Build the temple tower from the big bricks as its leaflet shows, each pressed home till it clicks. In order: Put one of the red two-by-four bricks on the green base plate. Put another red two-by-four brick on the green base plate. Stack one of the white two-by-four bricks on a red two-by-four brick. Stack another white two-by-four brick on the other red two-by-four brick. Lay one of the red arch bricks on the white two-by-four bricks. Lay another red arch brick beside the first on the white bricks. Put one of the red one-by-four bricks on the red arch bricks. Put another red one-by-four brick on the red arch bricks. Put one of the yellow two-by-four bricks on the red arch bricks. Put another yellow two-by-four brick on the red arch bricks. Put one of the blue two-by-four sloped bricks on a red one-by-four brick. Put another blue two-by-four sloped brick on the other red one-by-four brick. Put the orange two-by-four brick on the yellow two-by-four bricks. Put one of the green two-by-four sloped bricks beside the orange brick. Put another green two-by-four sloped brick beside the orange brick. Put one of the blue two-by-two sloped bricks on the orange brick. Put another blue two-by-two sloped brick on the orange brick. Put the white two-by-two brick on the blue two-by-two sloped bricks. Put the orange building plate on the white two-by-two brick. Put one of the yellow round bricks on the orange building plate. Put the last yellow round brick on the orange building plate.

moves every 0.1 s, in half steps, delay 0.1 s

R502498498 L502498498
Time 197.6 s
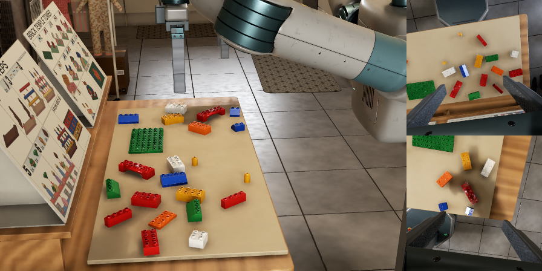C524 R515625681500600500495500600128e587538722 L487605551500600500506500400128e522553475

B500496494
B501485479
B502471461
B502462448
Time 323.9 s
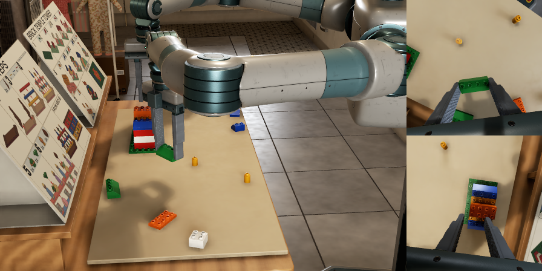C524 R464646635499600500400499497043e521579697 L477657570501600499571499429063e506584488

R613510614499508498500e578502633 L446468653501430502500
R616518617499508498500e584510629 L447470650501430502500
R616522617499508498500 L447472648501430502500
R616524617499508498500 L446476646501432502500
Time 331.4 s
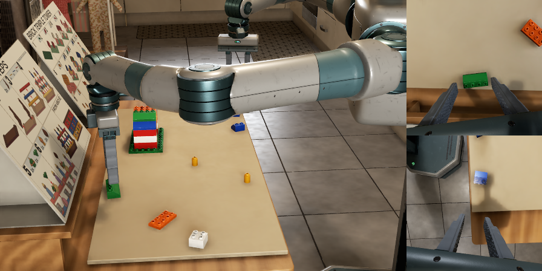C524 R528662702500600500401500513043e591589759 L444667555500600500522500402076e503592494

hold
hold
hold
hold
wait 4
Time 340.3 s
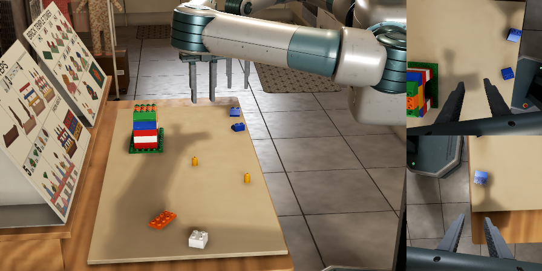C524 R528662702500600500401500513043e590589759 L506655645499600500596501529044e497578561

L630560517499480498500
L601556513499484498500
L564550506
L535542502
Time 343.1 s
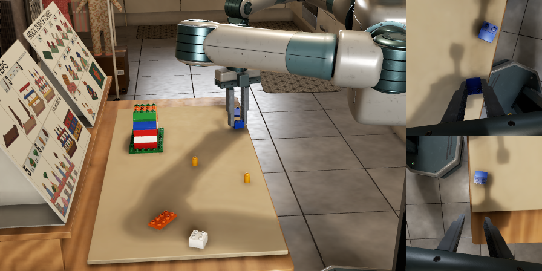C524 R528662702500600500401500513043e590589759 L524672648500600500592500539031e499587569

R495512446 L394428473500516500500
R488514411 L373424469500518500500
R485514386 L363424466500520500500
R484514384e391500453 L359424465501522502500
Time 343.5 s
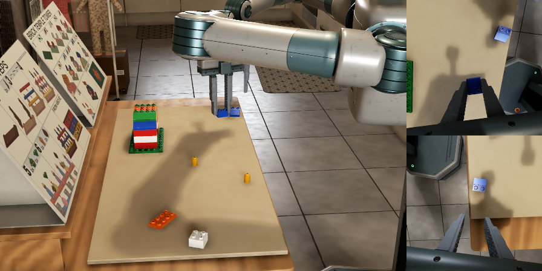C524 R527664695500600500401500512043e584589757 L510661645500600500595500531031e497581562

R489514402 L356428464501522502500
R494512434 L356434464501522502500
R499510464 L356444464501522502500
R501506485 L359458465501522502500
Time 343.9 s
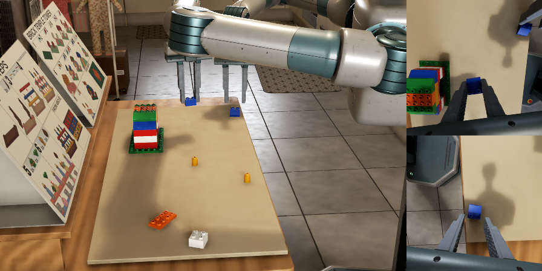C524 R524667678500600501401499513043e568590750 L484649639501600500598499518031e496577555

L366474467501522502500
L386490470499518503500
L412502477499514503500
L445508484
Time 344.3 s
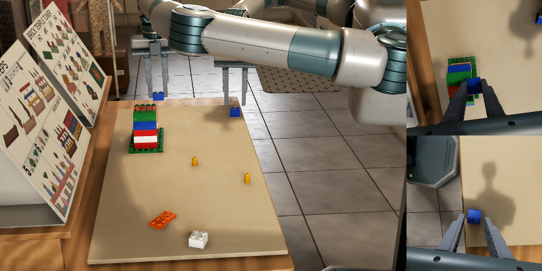C524 R524668677499600500401499513043e567590750 L465644635501600500600499508031e496577555

L473510491
hold
hold
hold
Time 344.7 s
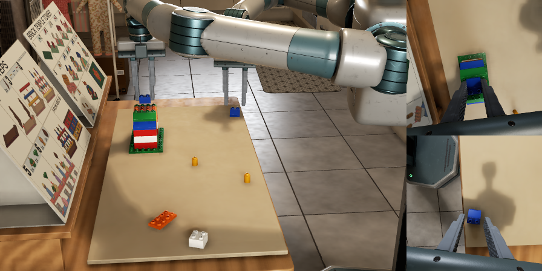C524 R524668677499600500401499513043e567590750 L458646633500600499600500505031e496579557

hold
L500508500
L499514498500502500500
L501516497
L502512495
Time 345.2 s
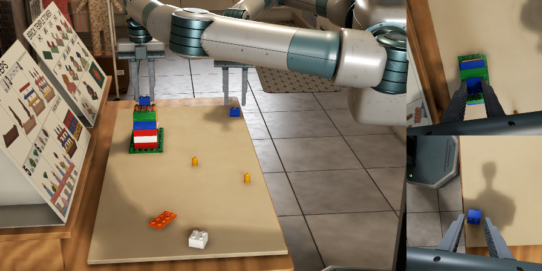C524 R524668677499600500401499513043e567590750 L457648633500600499600500504031e496580557

L505506496
L506502500
L503502501
L501502502
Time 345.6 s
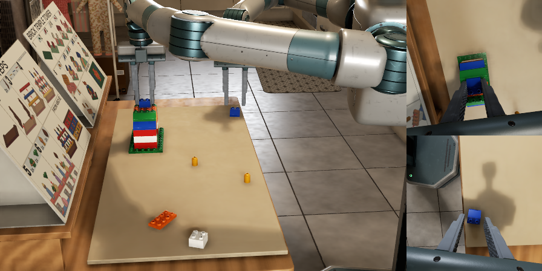C524 R524668677499600500401499513043e567590750 L458649633500600499600500504031e496580557

L500502500
L499504498
L499512498
L502520499
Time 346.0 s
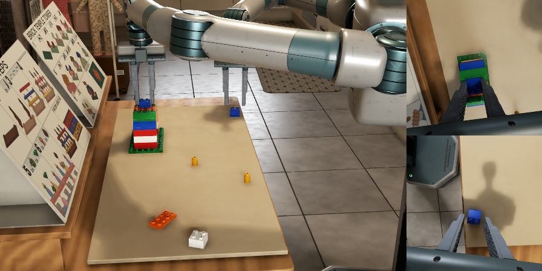C524 R524668677499600500401499512043e567590750 L458649633500600499600500504031e496580557

L502522499
L502522499
hold
hold
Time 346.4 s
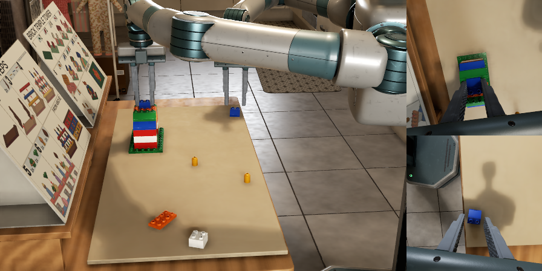C524 R524668677499600500401499513043e567590750 L458650633500600499600500504031e496581558

R502516499499500498500
R502532499
R502542499
R499538498500498500500
R499526498
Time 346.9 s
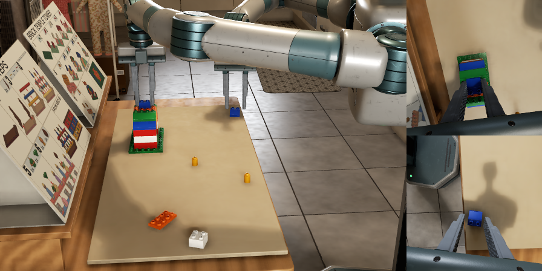C524 R525672677500600500401500512043e567593750 L458650633500600499600500504031e496581557

hold
hold
hold
R502500499
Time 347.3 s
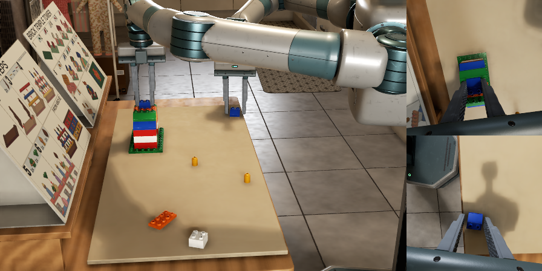C524 R525675677500600500401500512043e567594750 L458650633500600499600500504031e496581557

R502500499500500500472
hold
hold
hold
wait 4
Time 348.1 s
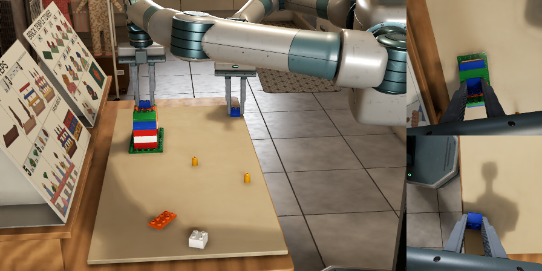C524 R525675677500600500401500512030e567594750 L458650633500600499600500504031e496581558

R497500499
L502518499502500499500
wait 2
R500490500 L502510499
R500480500 L502502499
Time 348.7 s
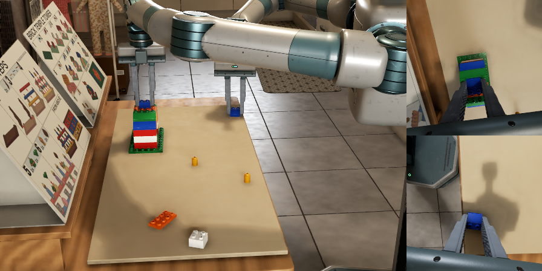C524 R524675677500600500401500512030e567594750 L458650633500600499600500504031e496581558

R500466500 L502500499
R501458497 L502500499502500499513
R501450497
R498446494 L502494499
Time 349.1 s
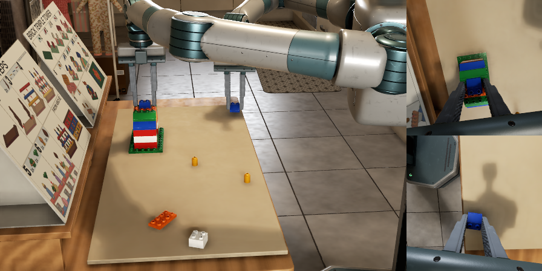C524 R524670678500600500401500512030e567592750 L457650633500600500600500504044e496581557

R485444482e477466485 L503468497
R465442468500498500500 L505444492
R437442445500496500500 L509440473501502502500
R411440427500494500500 L515452449500504500500e497466452
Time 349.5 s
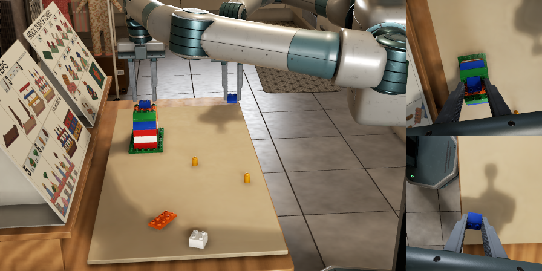C524 R520660674500600500401500511030e562586747 L458644632500600500600500504044e496578556

R392440410500492500500 L525474414500506500500
R383440403500492500500 L533490383500508500500
R381442399501492502500 L541504359500510500500
R381442399501492502500 L546512348499510498500
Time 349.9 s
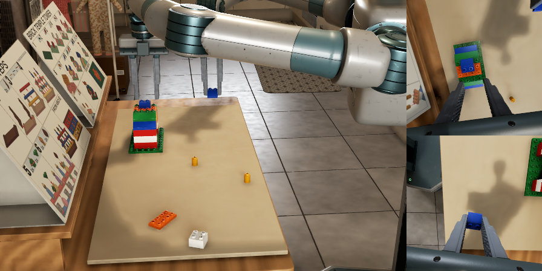C524 R504652662501600500400501507030e549582737 L461641620499600500600501500044e495574544

R382446401501492502500 L548518343499512498500
R380450402499492503500e413472383 L548524343499512498500
R380456402499492503500 L547528341499512498500
R380464402501492502500 L547530341499512498500
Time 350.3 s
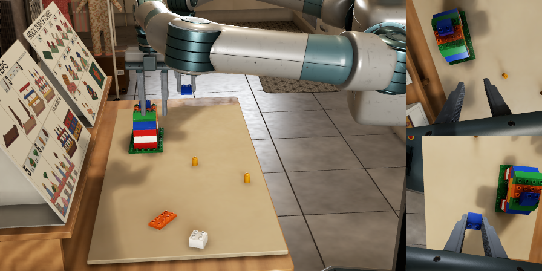C524 R485644646501600500400501503030e533577719 L468644595499600500600501494044e497575518

R383476403501492502500 L549532341499512498500
R386488406501492504500 L550534342499512498500
R405498422500492504500 L548534343499510498500e567522360
R426506440 L549534345499510498500
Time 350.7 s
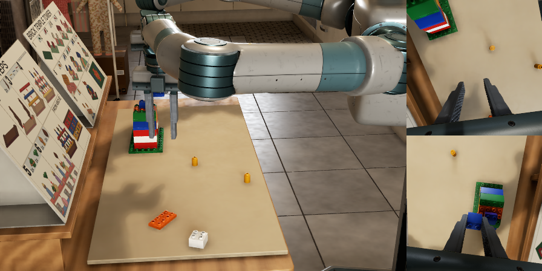C524 R466640630502600500400502498030e522575698 L475649570499600501599501488044e504579493

R455512466 L549534345499510498500
R477512485 L550534347499512498500
R492510496 L548534348497512499500
L548534348498512501500
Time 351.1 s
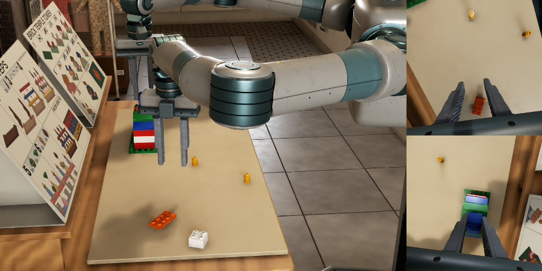C524 R458642624500600500400500496030e517577686 L483655545500600501598500482044e518583470

L548534348498512501500e615524391
L549534345500510500500e622524399
L548532348499510498500e621520412
L544530355497510499500e620520421
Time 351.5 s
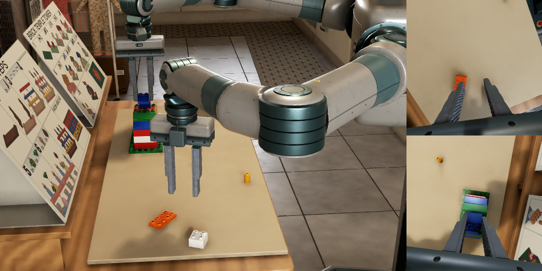C524 R458642624500600500400500496030e517577686 L490661520499600501597501475044e536587452

L538530379497510499500
L530526408
L519524442
L510518471498502501500
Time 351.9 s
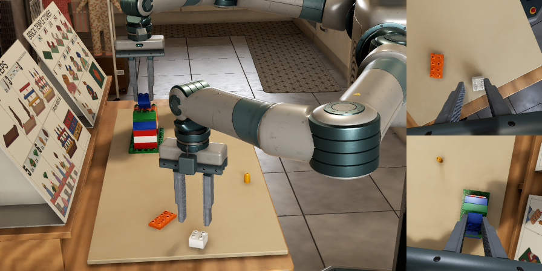C524 R458642624500600500400500496030e517578686 L495666501500600501596500471044e554591441

L507512489
hold
L502500499500500500500
hold
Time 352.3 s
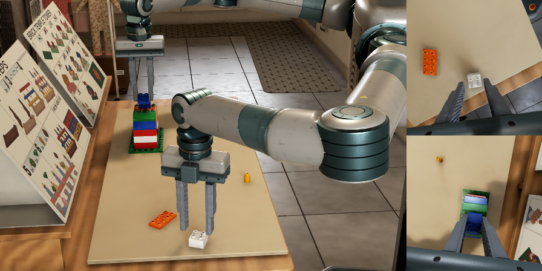C524 R458642624500600500400500496030e517578686 L496668499500600500595500470044e557592439

L503498501
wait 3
R504496505 L501496504
hold
hold
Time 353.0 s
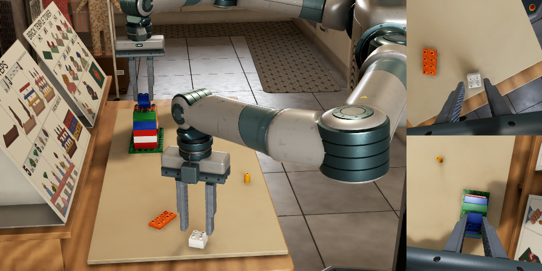C524 R458642624500600500400500496030e517578687 L496668499500600500595500470044e557592439

hold
L503498503
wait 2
R503512503
R503524503
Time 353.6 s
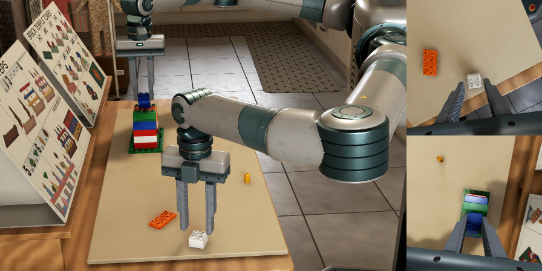C524 R458642625500600500400500496030e517578687 L496668499500600500595500470044e557592439

R503532503e497516499
R503530503e497514497
R503524503
R506516504
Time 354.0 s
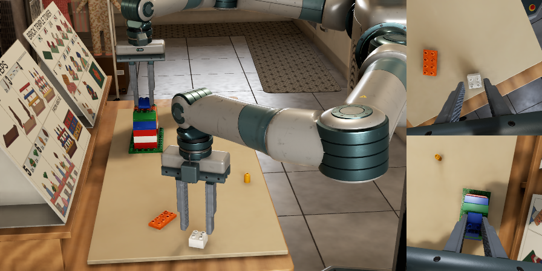C524 R458646625500600500400500496030e517579687 L496668499500600500595500470044e557591439

R501508504
R497502503
R500504504
R503506503
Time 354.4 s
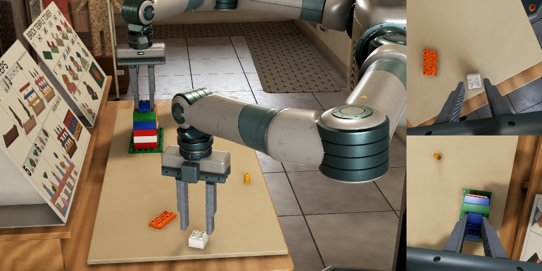C524 R458648625500600500400500496030e517580687 L496668499500600500595500470044e557592439

R505512502
R503520503
R503520503
R503518501
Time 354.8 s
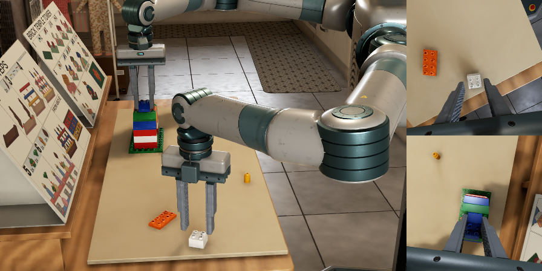C524 R458649625500600499400499496030e517581688 L496668499500600500595500470044e557592440

hold
hold
L503514503
L503530503
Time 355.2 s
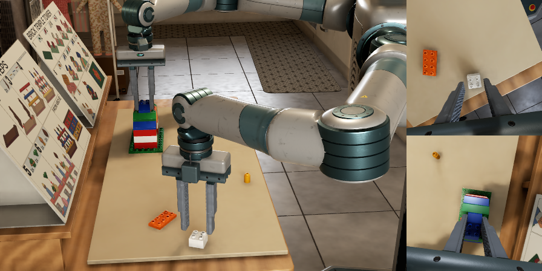C524 R458649625500600500400500496030e517581687 L496668499500600500595500470044e556592440

L503540503
L503538503
L503524503
hold
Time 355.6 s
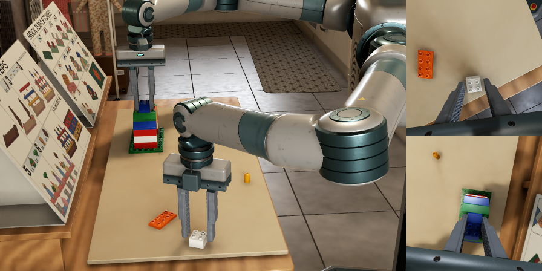C524 R458649625500600500400500496030e517581687 L497674499500600500595500470044e556593440

hold
L501500502
L501498502500500500472
hold
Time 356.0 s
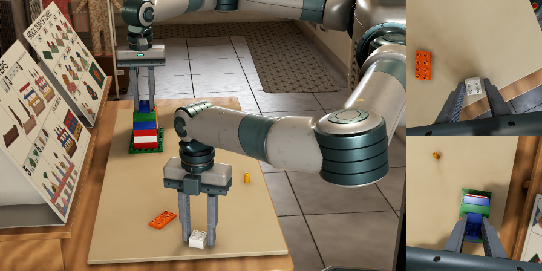C524 R458649625500600500400500496030e517581687 L497675499500600500595500470044e556593440

L501498502
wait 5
L498498501
hold
hold
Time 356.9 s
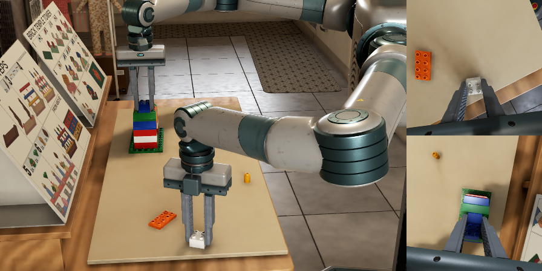C524 R458649625500600500400500496030e517581687 L497675499500600500595500470031e556593440

hold
hold
R503508503 L501484502
R505500502 L498470507
L494454524500498500500
